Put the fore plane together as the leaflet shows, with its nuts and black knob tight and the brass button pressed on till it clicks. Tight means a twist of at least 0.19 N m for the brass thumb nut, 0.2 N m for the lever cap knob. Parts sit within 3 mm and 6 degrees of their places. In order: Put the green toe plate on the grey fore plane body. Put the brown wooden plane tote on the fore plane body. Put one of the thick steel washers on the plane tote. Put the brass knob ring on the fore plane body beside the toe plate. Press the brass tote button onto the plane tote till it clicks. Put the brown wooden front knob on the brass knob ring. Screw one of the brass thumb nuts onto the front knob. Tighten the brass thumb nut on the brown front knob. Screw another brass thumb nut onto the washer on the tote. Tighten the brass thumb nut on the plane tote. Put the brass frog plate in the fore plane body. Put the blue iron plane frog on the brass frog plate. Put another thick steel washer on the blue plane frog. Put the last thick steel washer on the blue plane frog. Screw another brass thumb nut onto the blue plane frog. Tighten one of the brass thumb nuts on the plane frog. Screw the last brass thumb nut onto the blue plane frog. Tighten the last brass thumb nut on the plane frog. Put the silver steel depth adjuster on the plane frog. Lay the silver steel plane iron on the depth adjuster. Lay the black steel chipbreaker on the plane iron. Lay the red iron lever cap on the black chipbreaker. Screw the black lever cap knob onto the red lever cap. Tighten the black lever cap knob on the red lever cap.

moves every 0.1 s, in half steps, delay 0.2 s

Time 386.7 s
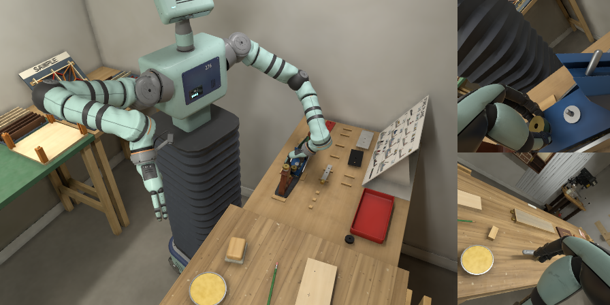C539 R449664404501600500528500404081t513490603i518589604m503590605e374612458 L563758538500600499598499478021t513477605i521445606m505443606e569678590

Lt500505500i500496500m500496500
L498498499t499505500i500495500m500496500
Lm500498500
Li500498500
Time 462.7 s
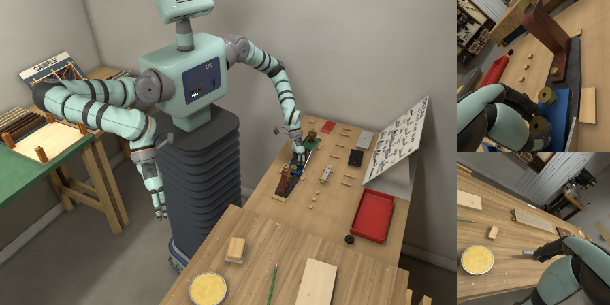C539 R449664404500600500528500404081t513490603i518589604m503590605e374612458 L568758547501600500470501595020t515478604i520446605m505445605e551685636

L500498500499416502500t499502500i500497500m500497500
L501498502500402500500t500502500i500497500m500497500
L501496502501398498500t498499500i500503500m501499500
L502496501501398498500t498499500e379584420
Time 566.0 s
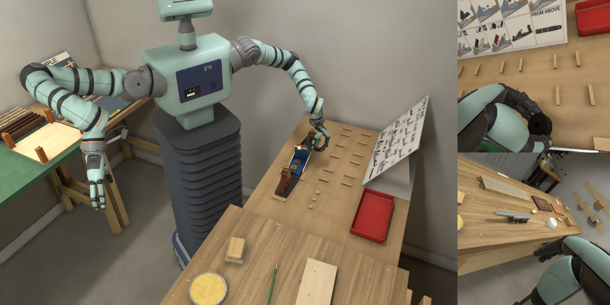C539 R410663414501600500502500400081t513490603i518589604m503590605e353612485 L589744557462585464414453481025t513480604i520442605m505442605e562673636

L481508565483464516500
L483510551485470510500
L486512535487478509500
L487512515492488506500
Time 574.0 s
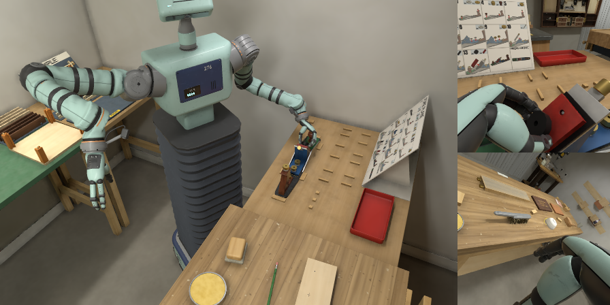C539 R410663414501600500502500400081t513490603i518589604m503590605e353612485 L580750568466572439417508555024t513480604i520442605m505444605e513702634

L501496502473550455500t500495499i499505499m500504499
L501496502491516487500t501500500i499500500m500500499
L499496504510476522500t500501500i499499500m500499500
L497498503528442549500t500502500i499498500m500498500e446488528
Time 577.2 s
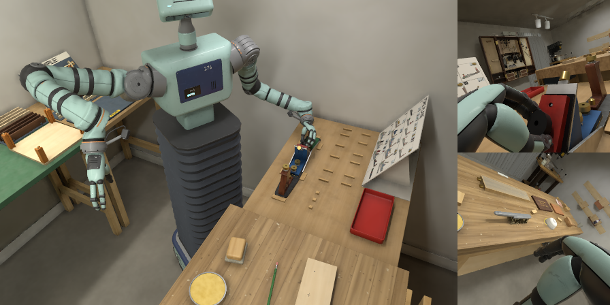C539 R411663414500600500502500400081t513490603i518589604m503590605e353612485 L580750567467571438458548577025t513481604i520442606m505444605e522705630

Lt500502500i500498500m500498500
Lt500503500i500498500m500498500
Lt500504500i500496499m500494499
Li500497500m501493499
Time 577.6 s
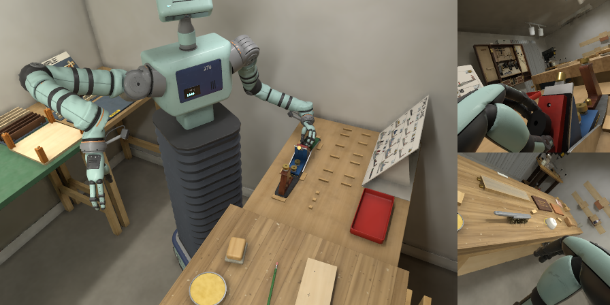C539 R410663414501600500502500400081t513490603i518589604m503590605e353612485 L580750568467571438458548577031t513482604i520438606m505440606e522704630

Li500498500m501495499
Lm500499500
L502498501501498502500m500501500
L502498499510480517500
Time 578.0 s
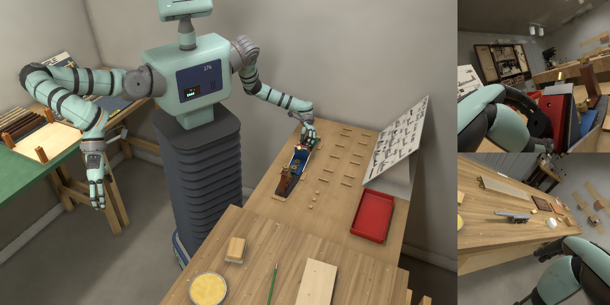C539 R410663414501600500502500400081t513490603i518589604m503590605e353612485 L580750568467571438457548577038t513485604i520435606m505434605e522704630

L500498500523452542500
L498498499533432559500e451476542
L498498499538424565500
L500496500536426562500e496456551
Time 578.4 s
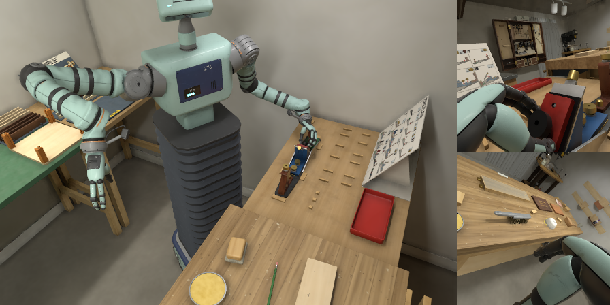C539 R410663414501600500502500400081t513490603i518589604m503590605e353612485 L580750568466571439420512559038t513486604i520435606m505435605e515701635

L499496498532430557500e496480520
L501496498530432556500e492508492
L504498499533428561500
L504498499536424564500
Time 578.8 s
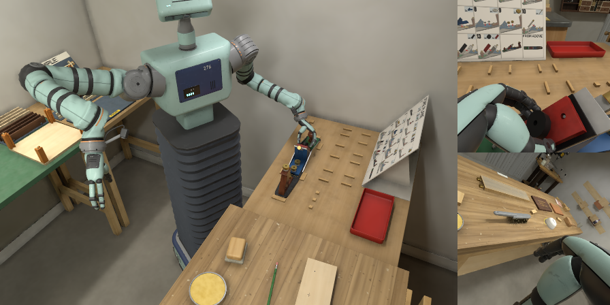C539 R410663414501600500502500400081t513490603i518589604m503590605e353612485 L579750568466571438406468515038t513486604i520435606m505435605e514697641

L504498501538424565500
L502498501540424565500t500497500i500505500m500504500
L502498501539426567500t500495500i500506500m500505500
L504498501533436559500i500506500m500505500
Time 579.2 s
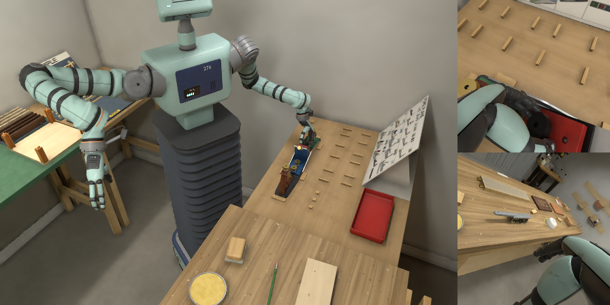C539 R410663414501600500502500400081t513490603i518589604m503590605e353612485 L579750568468570437442432454037t513485604i520436606m505436605e525700635

L504498501521462535500t500496500i500506500m500505500e555492482
L502498501505498505500t500501500i500506500m500505500
L498498499483538470500i500506500m500505500
L498498499468566445500t501498500i500502500m500501500
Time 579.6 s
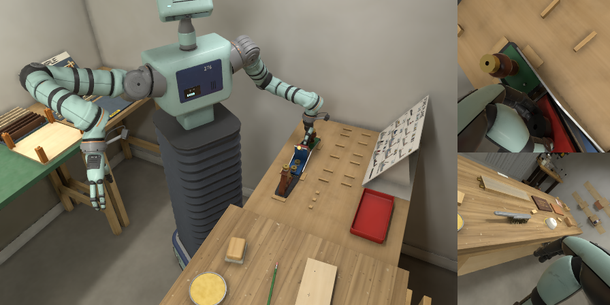C539 R410663414500600500502500400081t513490603i518589604m503590605e353612485 L580750568467571438471430435029t512484605i520443606m505442605e536699632

L498496501465576434500t501490499i499504499m500503499
L498496501463578431500t501483497i499506498m500505498
L498498499461578433500t500480495i498509497m500507497
L499500502461576433500t499483496
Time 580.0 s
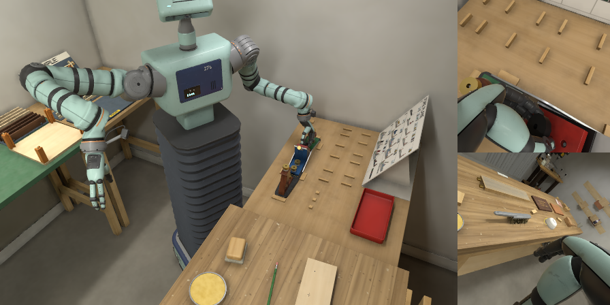C539 R410663414501600500502500400081t513490603i518589604m503590605e353612486 L580749567466571438421443478026t514482605i520444606m505443605e518701636

L499500502464572436500t499482495i498512496m499510496
L501500504467568441500e501490511
L501502504467568441500i499512497
L503500503464570436500
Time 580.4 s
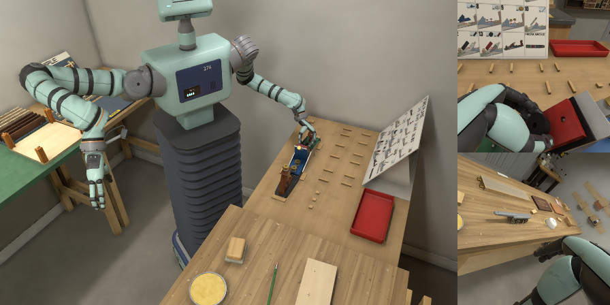C539 R410663414501600500502500400081t513490603i518589604m503590605e353612486 L580749567466571439411495544025t515481604i520444606m505443605e514697641

L503500503462574435500t496482495m500509497
L503500503462574435500t496485496i498510497m500508497
L503500503473550455500t499494499i499504499m500504499
L503500503492516485500t501501500i500499500m500500499
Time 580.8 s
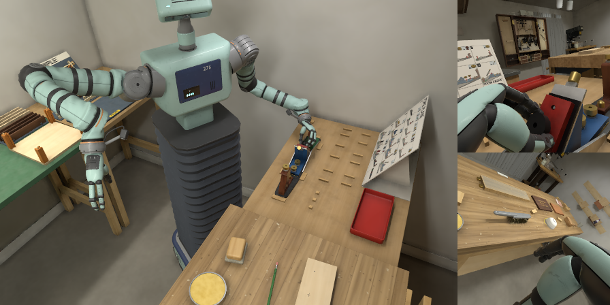C539 R410664414501600500502500400081t513490603i518589604m503590605e353612485 L579749567467571438449542575025t514480604i521444606m505443605e520703632

L503500503512478522500t501501500i500499500m500499500
L503500503527444551500t500502500i500498500m500499500
L501500502534428562500t500502500i499498500m500498500e457468548
L501500502536426562500t500505500i499496500m500496500
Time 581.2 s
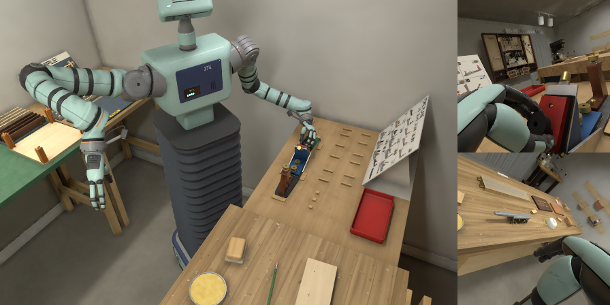C539 R410663414501600500502500400081t513490603i518589604m503590605e353612485 L580750568466571438435530570029t515482605i521441606m505441606e518702634

L500498500533428559500t499504500i499494499m500495499e504454551
L499498498530432556500t498502500i499494499e499482518
L501496496530434556500m500498500
L504496499533428559500i500499500e508524473
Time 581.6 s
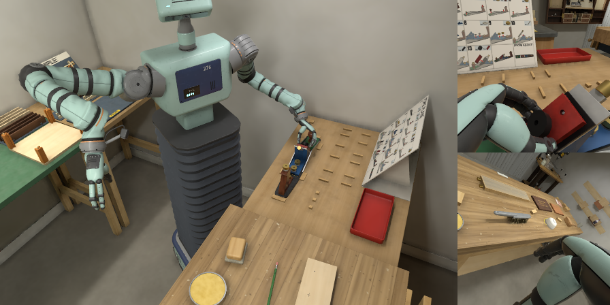C539 R410663414501600500502500400081t513490603i518589604m503590605e353612485 L579750568466571438406478527038t514486605i520435605m505436605e516694643

L504498501538424563500i500502500
L502498501538424565500
L502498499537424567500t500495500i500504500m500504500
L504500499539424567500i500505500m500505500
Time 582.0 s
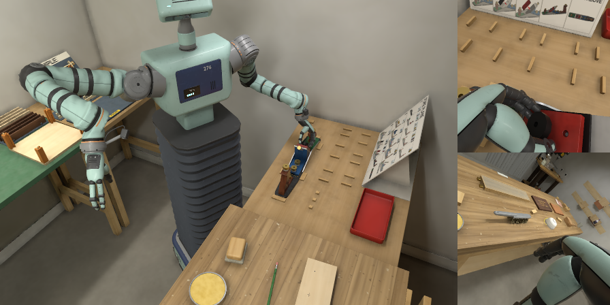C539 R410664414501600500502500400081t513490603i518589604m503590605e353612485 L579750568468570437436434460038t513486605i520435605m505435605e522699638

L504498501534436557500i500505500m500505500
L504496501520466533500t499500500i500505500m500505500
L502498501501502502500i500505500m500505500
L498498499482540468500t501500500i500505500m500503500
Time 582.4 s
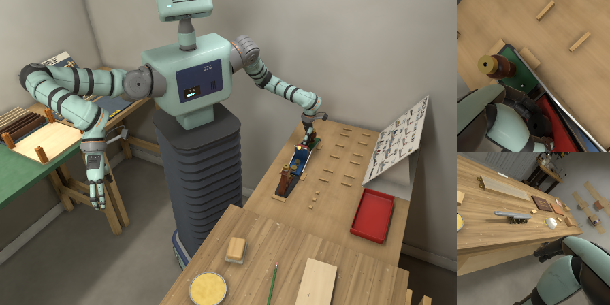C539 R410663414500600500502500400081t513490603i518589604m503590605e353612485 L580750568468571438478430432030t512484605i520441605m505441605e538697633

L498498501468568443500i500505500m500499500
L498498501463578433500t501497500i500501500m500501500
L498498501461578431500t500490498i499503499m500505498
L498498501461578433500t500483496i499506498m500508497
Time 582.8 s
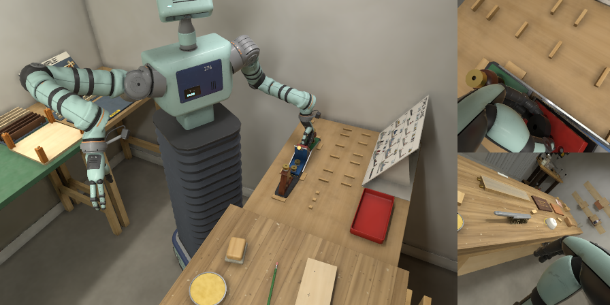C539 R410663414501600500502500400081t513490603i518589604m503590605e353612485 L580750567466571438432436464029t514485605i520444606m505442606e523700637

L500498500462576435500t500481495i499510497m500509497
L500498500464570438500t500484496i499511497e491478524
L502498501467564441500t500484496i499512497m500510497e495496503
L501500502467568441500e492526471
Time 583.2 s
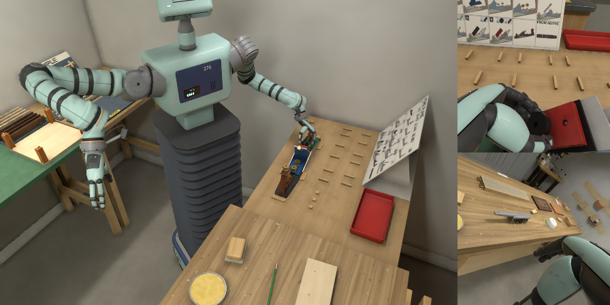C539 R410663414501600500502500400081t513490603i518589604m503590605e353612486 L580750568466571438406477526025t513481604i520443605m505443605e516695643

L501498502464572436500
L502498501461576433500e522548438
L502498501462574435500t499487497i498508498m500507497
L501498502475548457500t500495499i499503499m500503499
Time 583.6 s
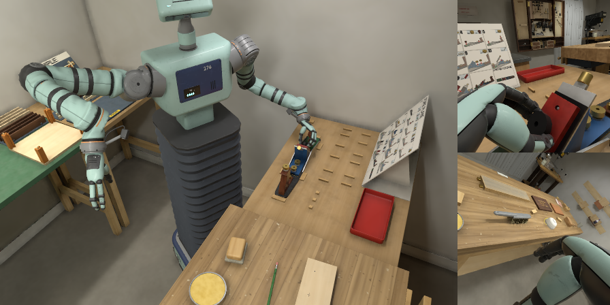C539 R410664414501600500502500400081t513490603i518589604m503590605e353612485 L580750567467572438443537573025t514481604i521443606m505444606e517703633

L501498502t501500500i500499500m500499500
L499498502t500501500m500499500
Lt499502500i500499500m500498500
Lt499503500i500498500m500498500
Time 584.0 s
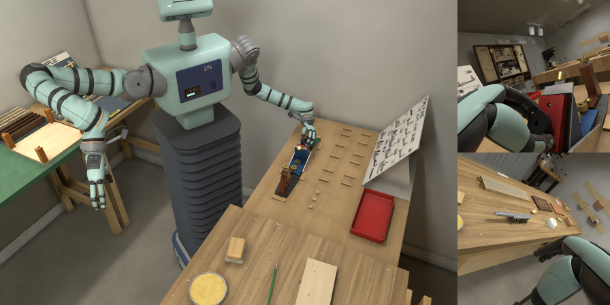C539 R410663414501600500502500400081t513490603i518589604m503590605e353612485 L580750568468571438459548577028t515482604i521440606m505442606e522705630

Lt499505500i500495500m500494500
Lt499504500i500495499m500493499
Lt499502500
Li499499500m500498500
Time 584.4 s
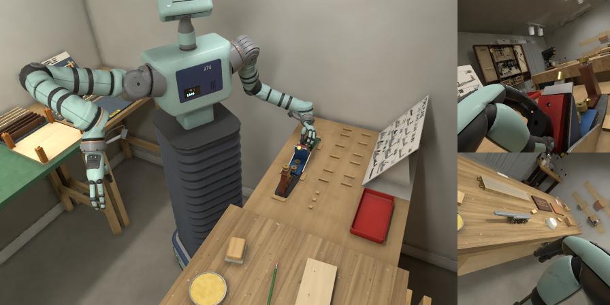C539 R410663414501600500502500400081t513490603i518589604m503590605e353612485 L580750568467571438458548577036t514486604i521436606m505437606e522705630

hold
L500498500501498502500m500501500
L500498500502494507500i500501500
L500498500515470527500
L500498500529440552500
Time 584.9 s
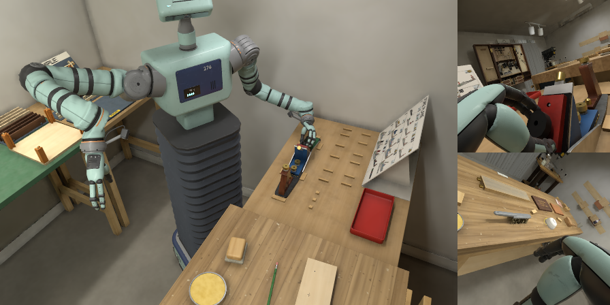C539 R410663414501600500502500400081t513490603i518589604m503590605e353612485 L580750568467571438456547577038t513486604i520435606m505435605e521705630

L500498500536426562500e457468550
L499498502536424564500
L498496499533428559500e502460544
L499496496532432557500e495492509
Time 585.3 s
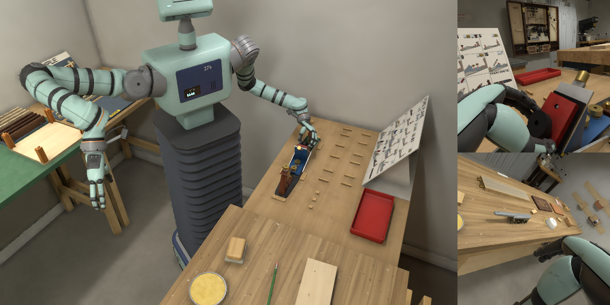C539 R410663414501600500502500400081t513490603i518589604m503590605e353612485 L580750568466571439412499548038t513486604i520436605m505435605e514698640

L503498497531432559500
L504498499534426562500
L502498499538424565500e538524467
L502498499540424565500i500501500
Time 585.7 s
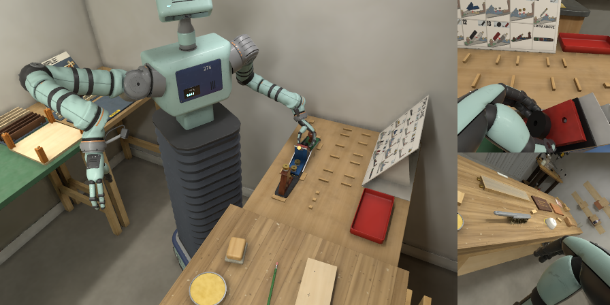C539 R410663414501600500502500400081t513490603i518589604m503590605e353612486 L579750568466570437413452493038t513486604i520436605m505435605e516698639

L502498501540424565500t500495500i500505500m500505500
L502500501537426567500
L504498501528446549500i500505500
L502498501514476525500t500501500i500505500m500505500
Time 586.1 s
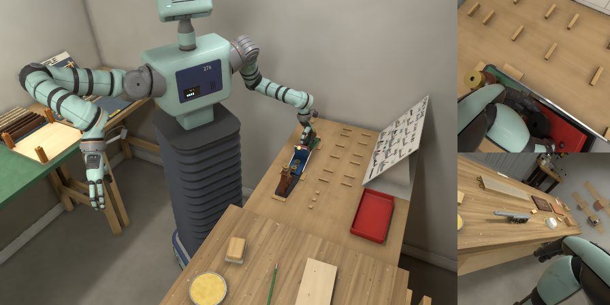C539 R410663414501600500502500400081t513490603i518589604m503590605e353612485 L579750568468571437457430443034t513484604i520438605m505437605e532700633

L500498500496514491500i500505500m500504500
L500498500477552458500t501500500i500505500m500505500
L498496499465572440500i500501500m501500500
L496496501463578433500t500492499i499504499m500502499
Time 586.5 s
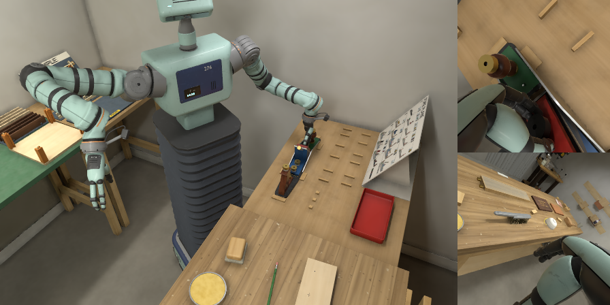C539 R411663414500600500502500400081t513490603i518589604m503590605e353612485 L580750567467571438466430438030t513485605i520443606m505442605e530701633

L498498501463578431500t501485497i499506498m500505498
L498498499461578431500t501481496i499510497m499508497
L500498500462574435500
L500500500466570438500i498513497m500509497e496480522
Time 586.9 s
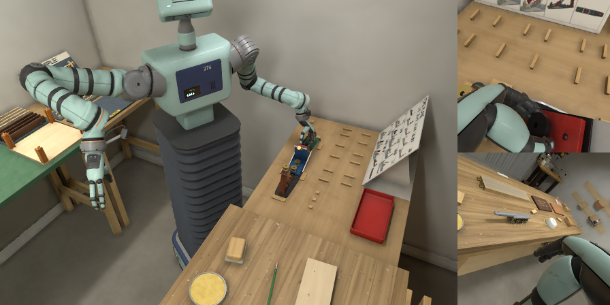C539 R410663414501600500502500400081t513490603i518589604m503590605e353612486 L580750567466571438413452493027t513482604i520443606m505443605e514699639

L502500501465568440500
L502500501465570440500t500484496i498512497
L500498500464572436500i499511497
L500498500461576433500
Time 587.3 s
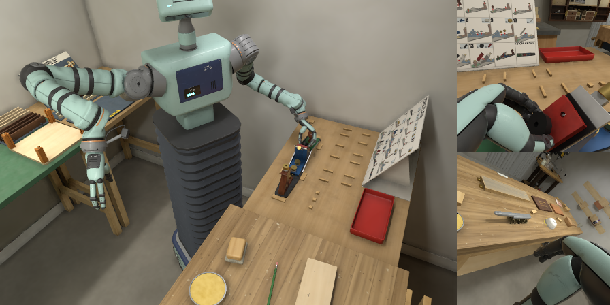C539 R410663414501600500502500400081t513490603i518589604m503590605e353612486 L580750568466571439413500549025t515481605i520443606m506444605e515698639

L500498500465568440500t499489498i499508498m500505498
L500498500480536467500t500498500i499502500m500502500
L499498502500500500500t501501500i500499500m500499500
L499500502519462535500t500501500i500498500
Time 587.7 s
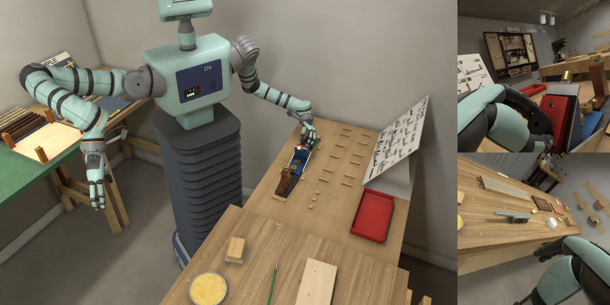C539 R410664414501600500502500400081t513490603i518589604m503590605e353612485 L580750567468571438457547577026t514481605i520443606m506444605e522704631

L499500502532436557500t500502500i500498500m500498500e452478538
L498500501536428564500t501503500i499498500m500498500
L500500500534426562500t500505500i499493500m500494500e494450557
L501498498532430557500t499503500i499494499m500494499e506462539
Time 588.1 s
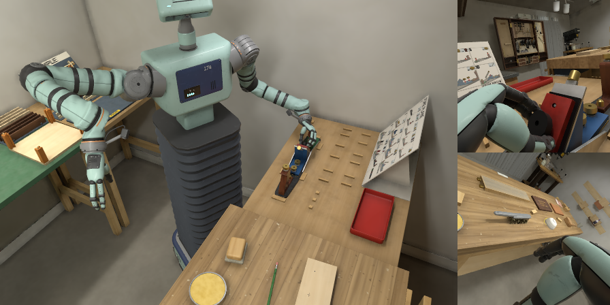C539 R410663414501600500502500400081t513490603i518589604m503590605e353612486 L580750568466571439419511558031t514484605i521439606m506440606e515699639

L501498496530434556500t499501500i499495499e498494508
L503498497531432559500t499499500i500499499m500498500
L502498499536426562500t499499500i500501500
L502498499538424565500i500502500m499501501
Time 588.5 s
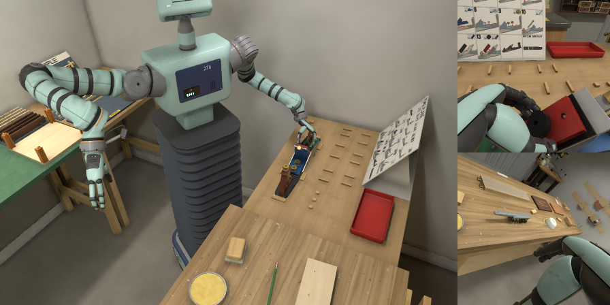C539 R410663414501600500502500400081t513490603i518589604m503590605e353612485 L579750568466570438406468515040t514486605i519434605m506435605e516696642

L502498499538422565500t500498500i500501500
L502498499537424567500t500495500i500505500m500505500
L502498499537426567500t500495500m500505500
L502498499528448547500t500499500i500505500m500505500e574490475
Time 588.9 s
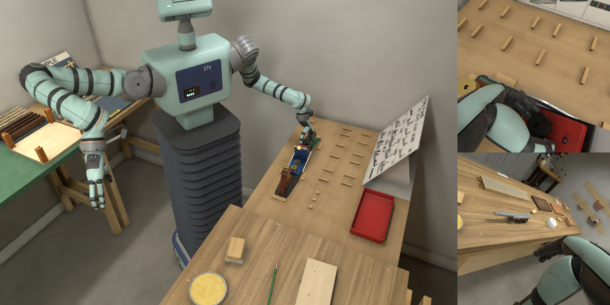C539 R410663414501600500502500400081t513490603i518589604m503590605e353612485 L580750568468570437442432454037t513485605i520435605m505436605e529699636

L502498501513480520500t500501500i500505500m500505500
L500498500493518488500i500505500m500505500
L498498499475554456500i500505500m500505500
L496496501466574438500i500505500m500500499
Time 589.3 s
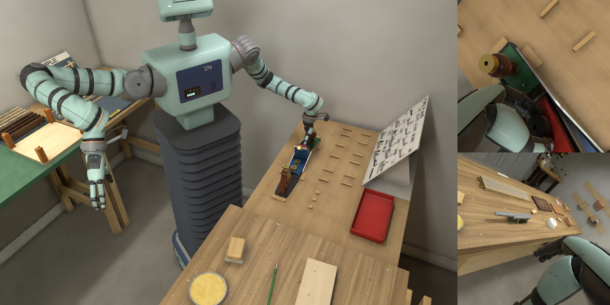C539 R411663414500600500502500400081t513490603i518589604m503590605e353612485 L580750567468571437471430435030t513484605i520442605m505442605e536698633

L496496501463578433500i500505500m500499500
L498498499461578431500t499496499i500501499m500502499
L499498498461578431500t500489498i499505498m500506498
L499498498464574436500t501483496i499508497m500509497
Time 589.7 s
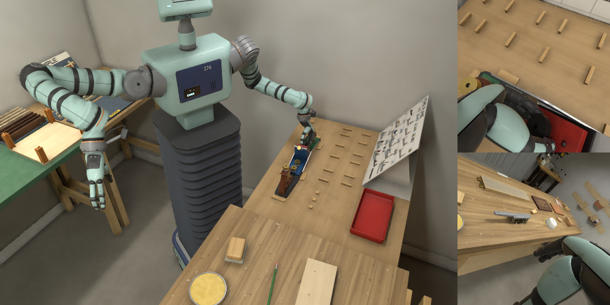C539 R410663414501600500502500400081t513490603i518589604m503590605e353612486 L580750568466571438421443478029t513485605i520443606m505442605e518699639

L498498499465568440500t501482496i499511497m500510497e500478523
L499500502467566441500e492508492
L499500502466570438500t501484496
L500498500463574433500e506550441
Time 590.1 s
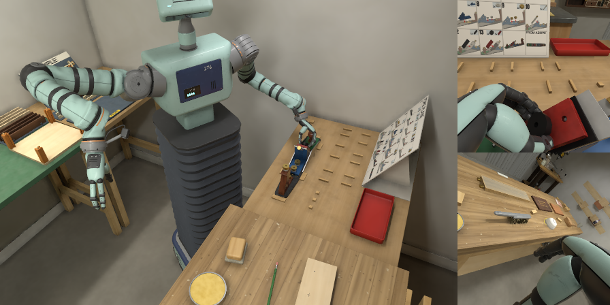C539 R410663414501600500502500400081t513490603i518589604m503590605e353612486 L580750568466571439410494543025t514481604i520443605m506444605e515696642

L500498500459578430500t499485496
L500498500466566443500t499491498i499506499m500506498
L500498500483534470500t500499500i500501500m500501500
L499498502496508493500t501501500i500499500m500499500
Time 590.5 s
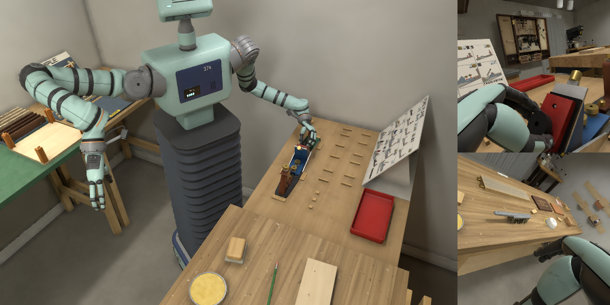C539 R410664414501600500502500400081t513490603i518589604m503590605e353612485 L580750567467571438454545576025t514481604i520442605m505444605e521704631

Lt500501500i500498500m500498500
Lt500502500i500498500m500498500
Lt500503500i500498500m500498500
Lt499504500i500495499m500493499
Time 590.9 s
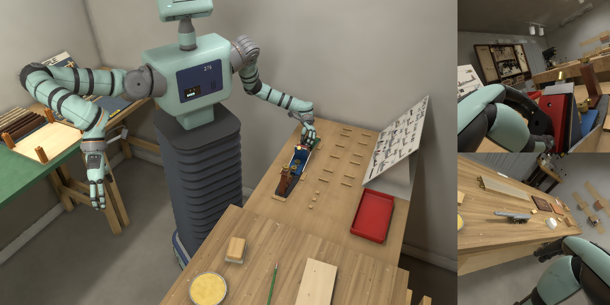C539 R410663414501600500502500400081t513490603i518589604m503590605e353612485 L580750568467571438458548577029t514482604i521439606m505441606e522704630

Lt499502500m500493499
Li499497500
Li499500500m500499500
L500498500499498502500
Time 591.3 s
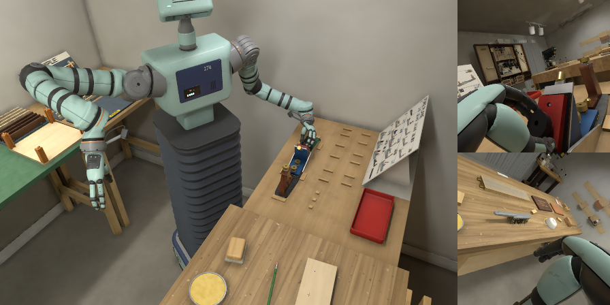C539 R410663414501600500502500400081t513490603i518589604m503590605e353612486 L580750568467571438458548577038t514485604i520435605m505435605e522704630

L500498500507486512500t499500500i500501500e483502501
L500498500523458538500
L500498500532434557500
L500498500536424564500
